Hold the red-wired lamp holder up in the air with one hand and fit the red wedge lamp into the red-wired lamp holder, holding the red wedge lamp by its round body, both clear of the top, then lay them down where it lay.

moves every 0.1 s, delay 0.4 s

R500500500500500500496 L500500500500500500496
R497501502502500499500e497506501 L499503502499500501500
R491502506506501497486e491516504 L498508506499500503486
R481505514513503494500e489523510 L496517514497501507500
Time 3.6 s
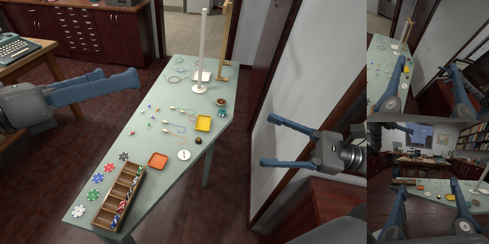C545 R555597333408507538535474590124e630596226 L469547330571513569568465436124e370595253

R470508522521504490473e490524517 L493526522496502512484
R462511531525505486500e494521527 L491535528494503515500
R457514536525506484487e498516536 L489540532493503517486
R457516540522507484500 L488544534492504518500
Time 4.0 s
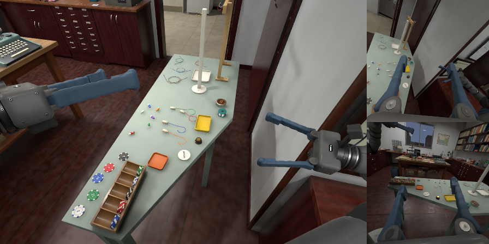C545 R553597335408507539535469588121e628598227 L469549331571516569569465436110e369594253

R458518543516507485487 L488545534492504519486
R461520545510508486500 L488546534492505519500
R464522546504508488489e510487567 L488547533492505518489
R467523547499508490500e494502563 L488547533492505517500
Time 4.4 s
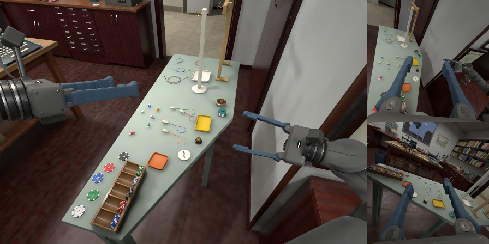C545 R539602346412510547532439573085e626606236 L466561341569533564572474436086e368589256

R470524549494509492489 L488547532492505517489
R472525551489510493500 L488547531492505516500
R474527552484511493493 L488548530493505516492
R476528553480512494500 L489549529493505516500
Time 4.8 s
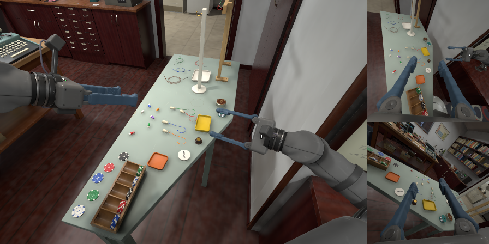C545 R525609362419518555527427563062e629605257 L462578354563554555573484433062e369582263

R477529552478512495496 L489549529493505515495
R480529551476513497500 L489548529492505515500
R481528549475513497496 L489549528492506514495
R484527546474513498500 L490549528492506514500
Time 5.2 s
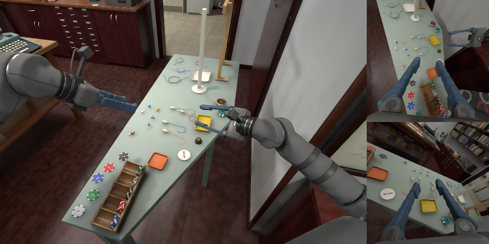C545 R514618380427532560528434569045e618614277 L457595365554571545570492429044e374577271

R486526544473513498500 L490549527493506513496
R487526542473513498500 L490550527493506513500
R488524540474513498500 L490550526493506513500
R489523537475513498500e460473546 L491549525493505512500
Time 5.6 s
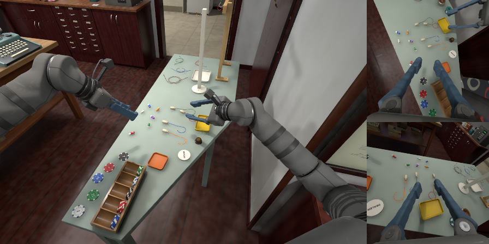C545 R507628399437552558537454581037e601618297 L454613375543584534565497424035e382573281

R490521535477513498500e464465544 L492545523494505511500
R492517529481512497500e470465538 L494536519495504509500
R495512521486509498500e476472527 L496527514497503507500
R497507512492506498500e484483516 L497516508498502505500
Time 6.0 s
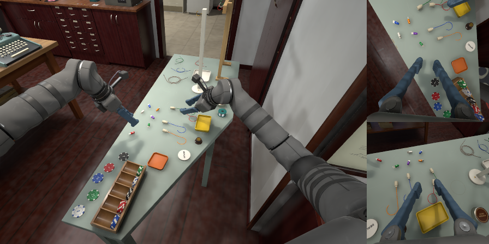C545 R502638414447570547550481585037e586613315 L450632385532592522559499419031e396571292

R500503506496503499500 L499508504
hold
R500501500
hold
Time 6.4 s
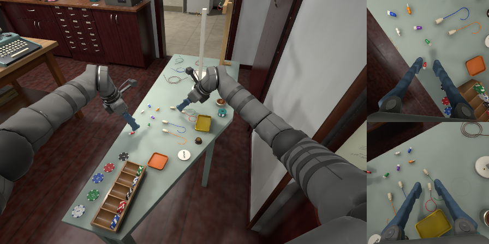C545 R499643424454581536560499580037e574602329 L448644391523596514555499416031e416571300

hold
hold
R499504500500498500494 L499505500500501500496
R499510500500497500490 L499510500500503500491
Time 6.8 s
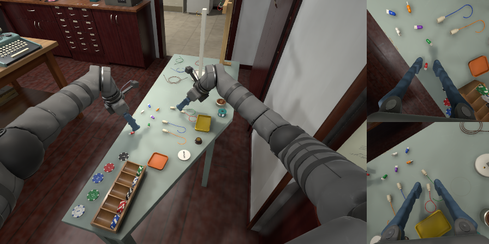C545 R499644425455582535562500579037e572600331 L448645392522597514554500416031e421570301

R499516500500496500500 L499517499500505500500
R499520500500496500494 L499519499500505500494
R499518500 L499518499500504500500
R500515500500498500500 L500514500
R500511500 L500511500
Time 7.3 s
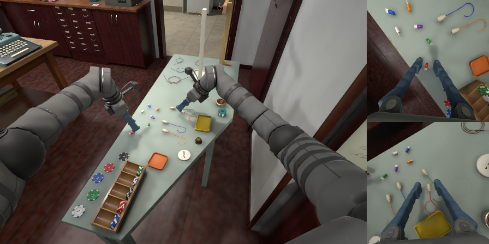C545 R499645425454582534560500580032e571600331 L447647392522597513553500415027e422571301

R500508500 L500508500
R500505500 L500505500
hold
R500503500
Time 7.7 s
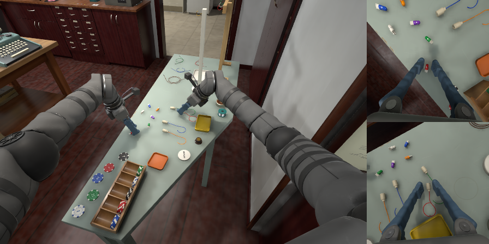C545 R499652425453582532557500582026e570601330 L447653392523597512548500412021e427573302

R500503500500500500490 L500503500500500500490
R500503500500500500490 L500503500500500500490
R500503500500500500490 L500503500500500500490
hold
R500503500500500500490 L501502500500500500487
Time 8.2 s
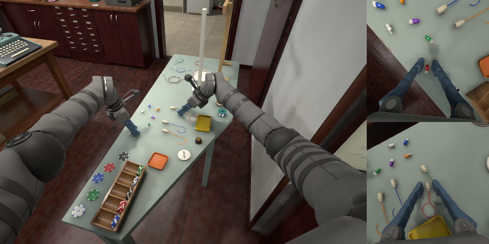C545 R499653425453582532557500582026e569602330 L447654392523597512548500412021e429574302

R500503500500500500492
R499502500500500500493
R500502500500500500494
R500502500500500500494
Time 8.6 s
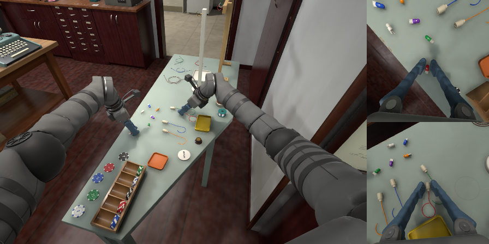C545 R499653425453582533557500582015e569602330 L447655392522597512548500412009e429574302

R500502500500500500494
R500501500 L501501500
R500494500 L501496500
R500484500 L501489500
R499466500 L500477500
R500452500 L499466500
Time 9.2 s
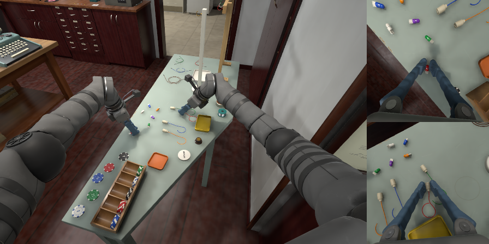C545 R499654425453582533557500582012e569602330 L447655392522597512548500412008e429574302

R500442500e508478511 L499456500
R500437500e506475513 L500451500
R500437500499500500500e504473513 L500452500
R500441500 L500457499
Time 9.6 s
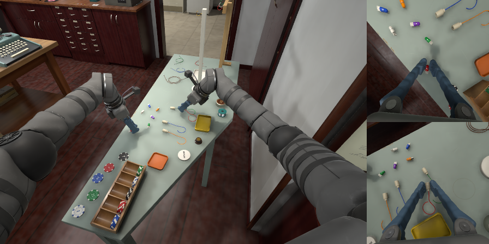C545 R499646424453582533557500582012e571600331 L447650392522597513548500412008e426573302

R500454500 L500467499
R500467500 L500477499
R500483500 L500488500
hold
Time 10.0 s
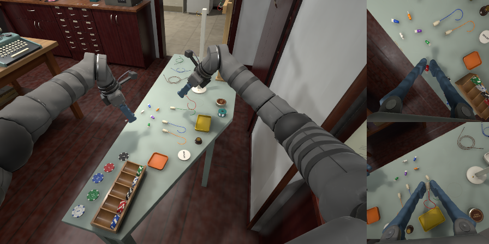C545 R499624424453582533557500582012e574592335 L447633392522597513548500413008e418565302

hold
hold
hold
hold
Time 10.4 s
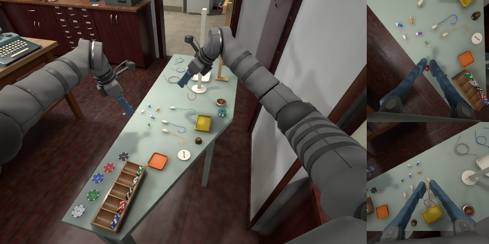C545 R499613424453582532557500582012e575585338 L447625392522597512548500412008e416560302

R501500494499503502500 L507499499499496498500
R502499486496507505500 L515498498498491495500
R503499473493513510500 L528496496495483492500
R504499462489518514500 L538494494493476489500e502510500
R505498452486522517500e528535472 L547493492490471486500
R506497448484524519500 L551492492489469485500
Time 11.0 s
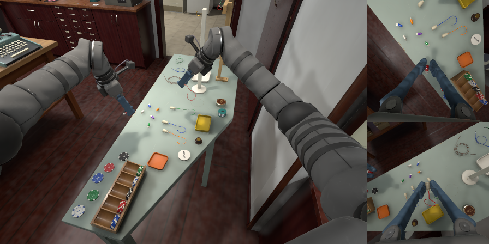C545 R499613423452582533559502581012e575585337 L448625392523596512551499414008e416560302

R506498446482524520500 L552491492487469484500
R506498446481524521500 L553491492486469484500
R506498446481523521500e517537461 L552492492484470485500
R506498445480523520500e512537458 L552492491483470485500
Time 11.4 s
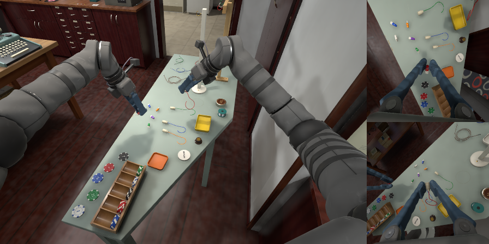C545 R500612409446577534574523564012e584594331 L462623389533594512573483434008e416563302

R506498445479522520500e507537456 L553491491482471485500
R506498445479521520500e503536455 L552491491482471485500
R506498449479520520500 L547491489483474487500
R505499455480517518500 L540492487485479489500
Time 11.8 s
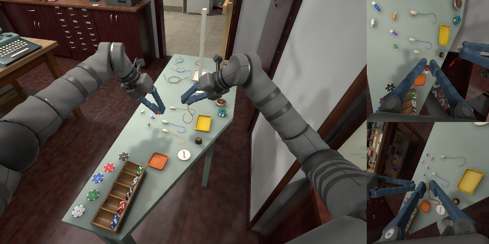C545 R502611390438570536578554532012e592607317 L481620386546588510586459470008e420567302

R503500471485512514500 L526492484490487493500
R501502487490507508500 L513494483495494496500
R500502497495503504500 L504496488
L500499494
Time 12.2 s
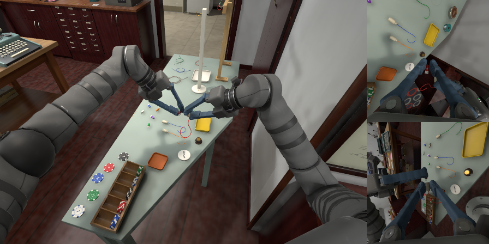C545 R504610371431562537565576496012e594621301 L499617382557582510581442511008e425572302

hold
hold
hold
hold
